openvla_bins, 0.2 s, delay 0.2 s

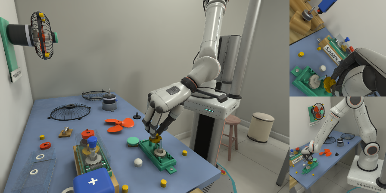R 41 129 551, -31 86 41, -83 -3 -55, 7, tips 21 51 177, 33 83 179, 9 75 177, -15 60 81, -31 59 74. Base. Camera 1176, 4 -96 -29

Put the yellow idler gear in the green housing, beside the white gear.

127 131 130 128 128 128 0 128 128 128 128 128 128 128 128 128 128 128 128 128 128 128 128 128 128
